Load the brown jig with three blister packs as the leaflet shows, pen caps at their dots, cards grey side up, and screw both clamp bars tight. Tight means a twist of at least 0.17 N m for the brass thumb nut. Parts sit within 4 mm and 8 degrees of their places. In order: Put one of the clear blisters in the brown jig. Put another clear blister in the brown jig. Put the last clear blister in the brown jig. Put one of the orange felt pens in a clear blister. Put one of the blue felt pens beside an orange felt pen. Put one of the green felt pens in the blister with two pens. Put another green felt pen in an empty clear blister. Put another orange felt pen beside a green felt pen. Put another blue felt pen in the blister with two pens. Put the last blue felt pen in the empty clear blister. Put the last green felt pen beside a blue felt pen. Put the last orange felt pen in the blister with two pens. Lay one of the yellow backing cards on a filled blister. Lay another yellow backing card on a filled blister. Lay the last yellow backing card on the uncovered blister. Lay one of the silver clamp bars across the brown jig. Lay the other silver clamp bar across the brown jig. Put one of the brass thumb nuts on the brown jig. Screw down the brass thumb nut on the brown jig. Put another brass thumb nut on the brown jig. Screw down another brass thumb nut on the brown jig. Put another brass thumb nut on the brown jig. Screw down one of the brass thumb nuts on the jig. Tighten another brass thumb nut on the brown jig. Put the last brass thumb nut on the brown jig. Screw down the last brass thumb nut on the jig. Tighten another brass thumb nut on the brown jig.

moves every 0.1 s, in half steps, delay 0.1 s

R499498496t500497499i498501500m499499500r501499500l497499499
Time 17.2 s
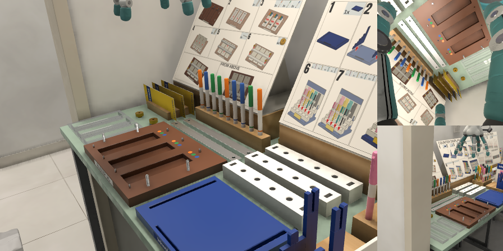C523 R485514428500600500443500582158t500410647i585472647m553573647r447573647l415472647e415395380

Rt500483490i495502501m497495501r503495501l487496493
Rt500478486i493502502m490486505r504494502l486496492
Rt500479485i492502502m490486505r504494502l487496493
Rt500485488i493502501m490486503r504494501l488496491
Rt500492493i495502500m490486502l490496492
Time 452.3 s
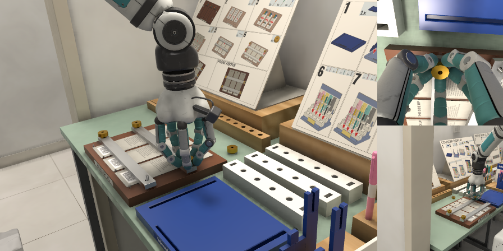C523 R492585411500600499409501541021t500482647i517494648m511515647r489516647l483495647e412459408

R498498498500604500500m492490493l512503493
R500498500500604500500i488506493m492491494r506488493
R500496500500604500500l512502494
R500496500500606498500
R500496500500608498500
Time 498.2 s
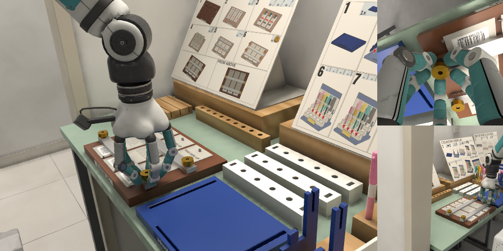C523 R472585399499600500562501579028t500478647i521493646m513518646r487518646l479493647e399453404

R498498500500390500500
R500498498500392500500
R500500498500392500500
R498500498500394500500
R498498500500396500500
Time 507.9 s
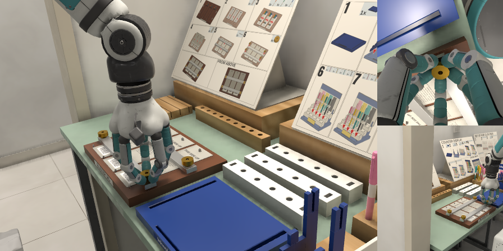C523 R472585399500600499440500580020t500482646i516494646m511514646r490515646l484495646e399452404

R500498500500608500500i489506494m492490494r506489494
R500498500500608498500
R500498500500608498500
R500496500500608500500
R500498500500608500500
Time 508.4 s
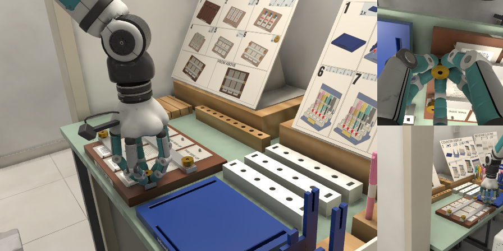C523 R472585399499600500535501594019t500482646i516494646m511514646r490515646l484495646e399452404

R500498500500610500500
R500496500500610500500i489507493m492491494l512502494
R500498500500608500500
R500498500500608500500
R500496498500610500500
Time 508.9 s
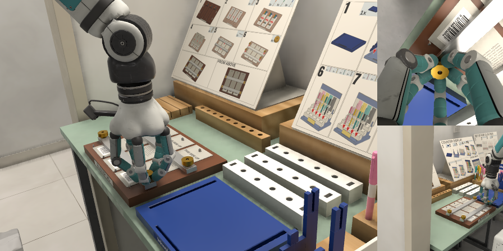C523 R472586399499600500598501521019t500482646i516494646m510514646r490514646l484494646e400453404

R500496498500608500500
R500498500500606498500
R498496500500604498500
R498496500500604500500
R500498500500604500500
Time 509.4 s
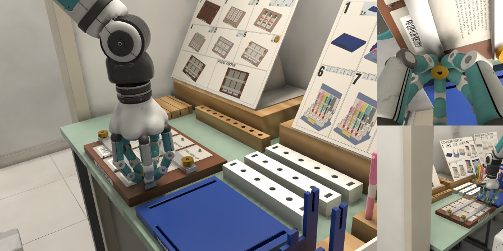C523 R472586399500600501571501430020t500482646i516495646m509514646r489514646l484494646e399452404

R500496498500604500500
R498496498500604500500
R500496500500604500500i489505494m494490494l512504493
R500496500500604498500
R498496500500604498500
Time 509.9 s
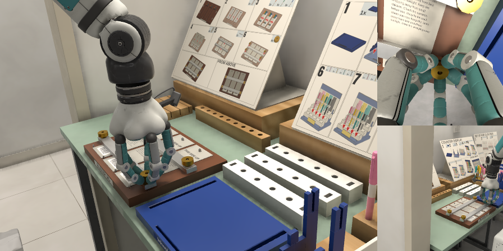C523 R472586399500600501482501402020t500482646i516495646m509514646r489515646l483494646e399452404

R498496500500604500500
R500496500500604500500
R500496500500604500500
R500496500500604500500
R500496500500578500500
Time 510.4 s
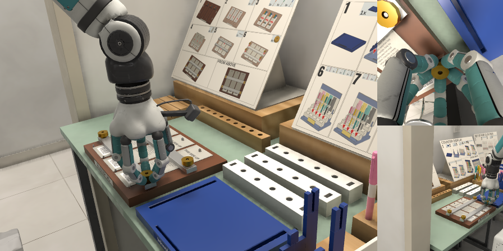C523 R472586399501600500413500450020t500482646i516494646m510514647r489515646l484495646e399452404

R500496500500536498500
hold
hold
R500496500500498500500t500506497i492504496m495493496r504492496l509502496
R500496500500496500500t500502499i498501499m499498499r501498499l503501499
R500496500500494500500t500499500i501500500m500501500r500501500l499500500
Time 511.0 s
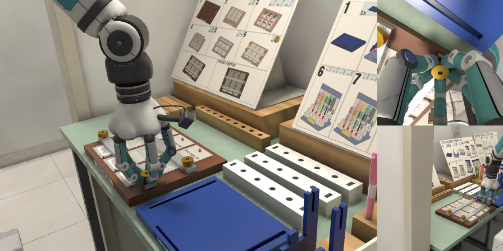C523 R472586399501600500401501483020t500482646i516494646m510514647r489515647l484495646e399452404

R498496500500484500500
R498498498500450500500t500499500m500500499r500500499
R498498498500416500500t500499499i501499499m501500499r499500499l499499499
R498500498500400500500t500498500i502499500m502500500r499502500l498499500
R498500498500396500500i502499500m502500500l498500500
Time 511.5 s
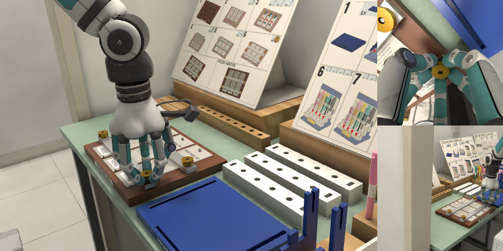C523 R473585399501600500414500449024t500481646i518494647m511517647r488516646l482493647e399452404

R498498498500396500500m501501500l498500500
R500498500502396500500i501499500r499500500
R500498500502396500500t500499500i501500500r499500500
R500500498500396500500
R498498498500396500500
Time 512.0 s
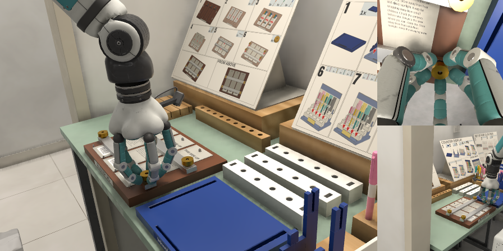C523 R473585400501600501493501400027t500479646i520493646m512517647r487518647l480493646e399452404

R498498498500396500500
R498498498500396500500
R498500498500396500500
R500500500500396500500
R500498500500396500500
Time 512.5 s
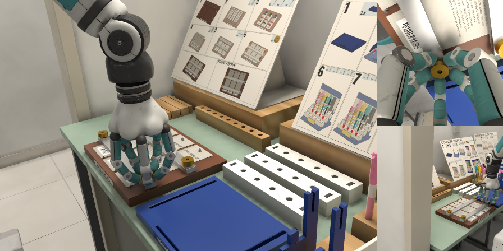C523 R472585399500600501578501437028t500478646i521493647m512517647r487518647l479493646e399452403

R498498500500394500500
R498498498500392500500
R498498498500390500500
R498498500500390500500
R498500500500392500500
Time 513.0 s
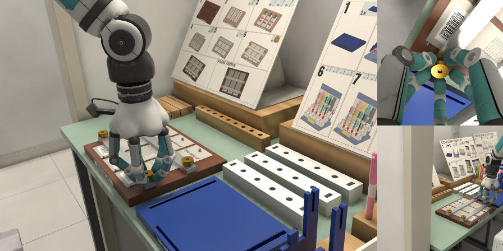C523 R472585399499600500595500531028t500478646i521493647m512517647r487518647l479493646e399452404

R500500500500392500500
R500498498500392500500
R498498498500392500500
R498498500500392500500
R498498500500394500500
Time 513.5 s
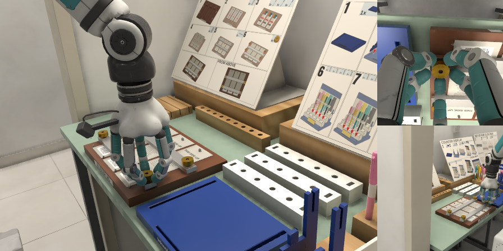C523 R472585399499600500524501597028t500478646i521493647m512517647r487518647l479493646e399452404

R500498500500394500500
R498500498500396500500
R498500498500396500500
R498498498500396500500
R500498500502396500500
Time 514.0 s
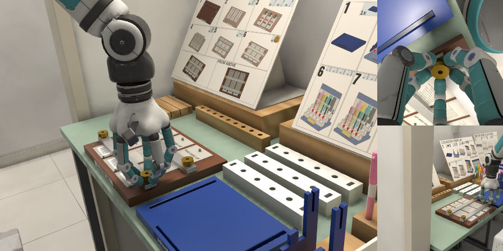C523 R472585399500600499433501574028t500478646i521493647m512517647r487518647l479493646e399452404

R500498500502420500500
R498498498500460500500
R498498498
hold
hold
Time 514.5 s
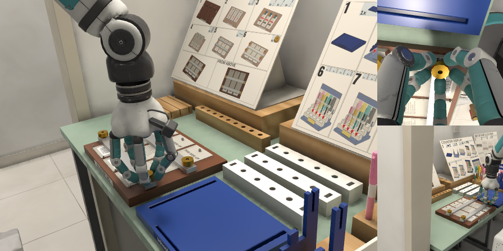C523 R472585399500600499404500527028t500478646i521493647m512517647r487518647l479493646e399452404

Rt500503500i497501500m498497500r502497500l503501500
R498498500500504498500t500504500i495501500m497496500r503496500l504502500
R498498500500506498500t500504500m497496500r503496500
R500498498500516500500t500504500i495502500m500499499r503496500l505502500
R500500498500550500500t500501500i498501499m498498499r501499499l501500499
R500500500500584500500t500503498i494502496m495494496r504494496l506501496
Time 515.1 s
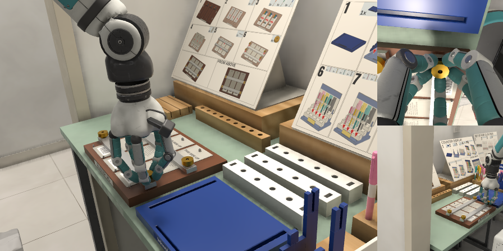C523 R472585399500600499406501533022t500482647i518494647m512515648r489515647l482494647e399452404

R498500500500600500500t500506496i490504493m491489493r506490493l510502494
R500498500500604500500t500508496i487505493m490488493r507489493l512504494
R500498498500604500500t500508496m491489493
R500498498500604500500i488505494
R500498500500604500500
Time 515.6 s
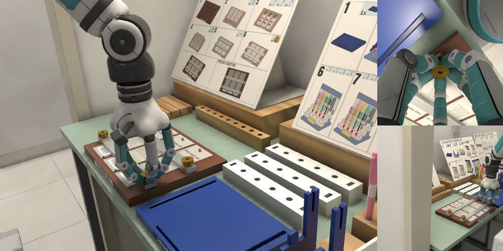C523 R472585399499600499465501594019t500483646i517494646m511514647r490514646l483494646e399452404

R500498500500606500500
R500498500500608500500
R500498500500610498500
R500498500500610498500
R500498500500608500500
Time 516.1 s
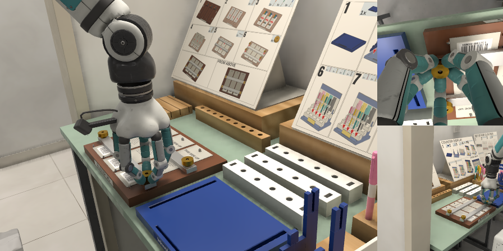C523 R472586399499600500559501581019t500482646i517494647m511514647r490514646l484494646e399453404

R500498500500608500500
R500498500500610500500
R500496500500610500500
R500496500500608500500
R500498500500606500500
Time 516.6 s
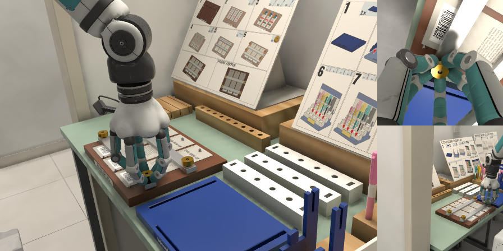C523 R472585399499600500600501493019t500482646i516494647m511514647r490514646l483494646e400453404

R500498500500604498500
R500496500500604498500
R500496500500604500500i489504494m491490493l511506493
R500498500500604500500
R500496500500604500500
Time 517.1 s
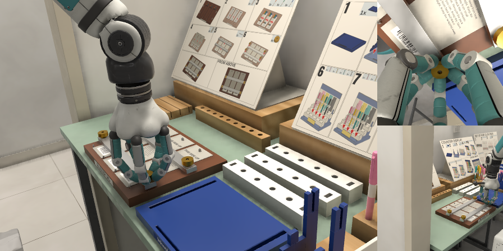C523 R472586399500600501558501419019t500482646i516495646m511514647r490514646l483494646e399452404

R498496500500604498500
R500496500500606498500
R500496500500606500500
R500496500500604500500
R500496500500604500500
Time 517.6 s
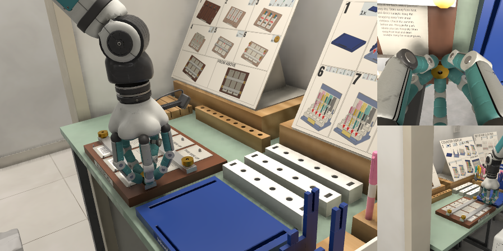C523 R472586399501600500456501410019t500483646i516495646m511514647r490514646l483495646e399452404

R500496500500604498500
R500496500500604498500
R500496500500580500500
R500496500500540500500
hold
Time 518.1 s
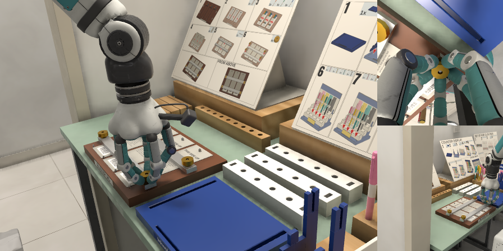C523 R472586399501600500402501478019t500483646i516495646m511514647r490514646l483495646e399452404

hold
Rt500506497i491503496m493492495r505492496l508504496
R500496500500496500500t500502499i497501499m497497499r502497499l503501499
R500496500500494500500t500499500i501500500m500501500r500501500l499500500
R498498500500484500500
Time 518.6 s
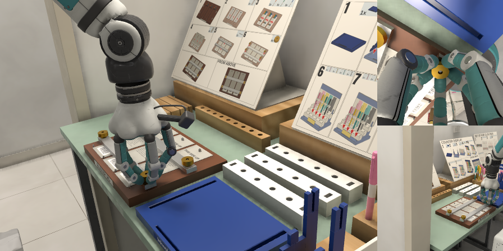C523 R472585399501600499402501482020t500483646i517495647m511515647r490515647l483495646e399452404

R498498498500450500500t500499500m500500499r500500499l499500499
R498500498500416500500t500499500i500499499m501500499r500500499
R498500498502400500500t500497500i501498500m502501500r499502500l498499500
R498500498502396500500i502498499r499502499
R500498498500396500500m501501500
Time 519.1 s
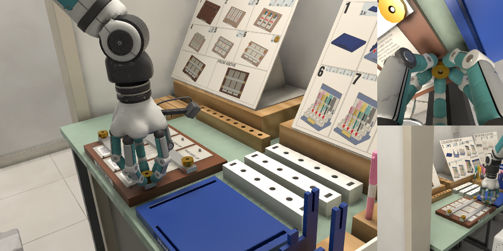C523 R472585399501600500425501434024t500480646i518494647m512516647r488516647l481494646e399452404

R500498500500396500500i502500500m501501500r499501500
R498498500500396500500
R498498498500396500500
R498498498500396500500
R500500498500396500500m500500499
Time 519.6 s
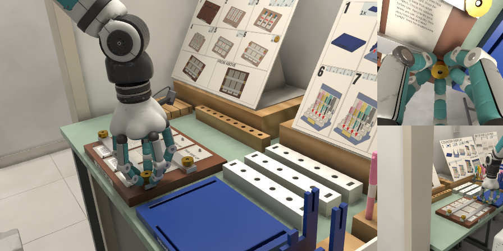C523 R472585399501600500512500401028t500479646i521493647m514518647r487518647l480493646e399452404

R500500500500396500500t500499500l499500500
R500498500500396500500
R498498498500396500500
R498498498500394502500
R498498498500394502500
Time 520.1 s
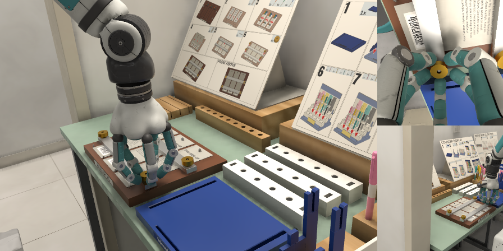C523 R473585399500600501589500454029t500478646i521493647m513518646r487518647l479493646e399452404

R498500500500392500500
R498500500500392500500
R498498500500392500500
R500498500500390500500
R500498498500390500500
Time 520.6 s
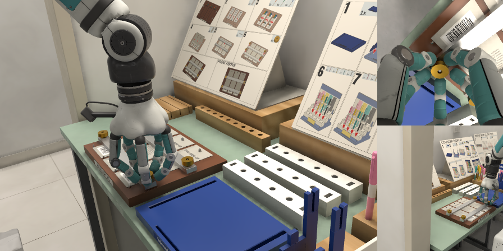C523 R472585399499600500587501549029t500478646i521493647m513518646r487518647l479493646e399453404

R498498498500392500500
R498498498500392500500
R498500500500392500500
R498500500500394500500
R498498500500394500500
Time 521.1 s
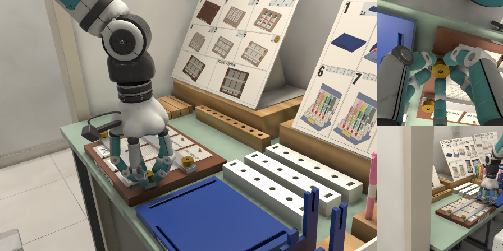C523 R473585399500600499504501600029t500478646i521493647m513518646r487518647l479493646e399452404

R500498498500396500500
R500498498500396500500
R498498498500396500500
R498498500500396500500
R498498500500420500500
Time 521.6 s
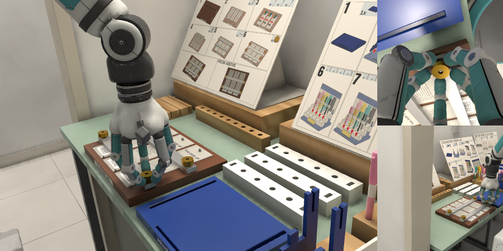C523 R472585399500600499420501560029t500478646i521493647m513518646r487518647l479493646e399452404

R500498500500460500500
hold
hold
hold
Rt500503500i497501500m498498500r502497500l503501500
R498500498502502500500t500504500i495501500m497497500r503496500l504501500
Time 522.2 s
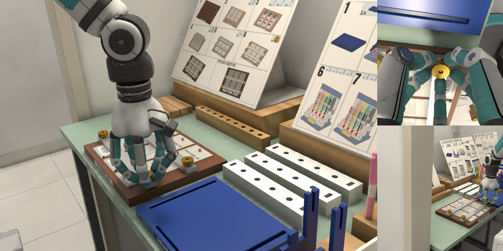C523 R473585399500600499404501527029t500478646i521493647m513518646r487518647l479493646e399452404

R498498498502506500500r503496500l504501500
R498498498500516500500t500504500i499500500m497497500r503496500l505501500
R500498500500550500500t500504500m497496500r500500499l505501500
R500500500500586500500t500501500i497502498m499499499r502497498l502501499
R500500498500602500500t500504497i489505495m495493495r505491495l508502495
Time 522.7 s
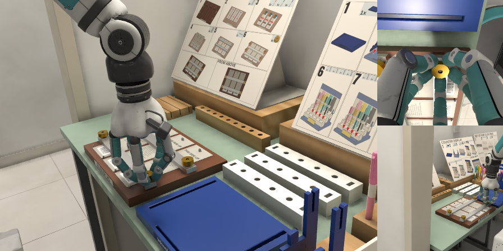C523 R472585399500600499410501543021t500482647i519493647m511515647r489515647l483495647e399452404

R498500498500606500500t500509495i483506491m490488491r509487492l514503492
R498498500500606500500t500511493i482507489m489486490r511485490l516504490
R498498500500606500500t500510495i483507490m489487491r511487491
R500498500500606500500m490488491
R500498500500606500500l515503491
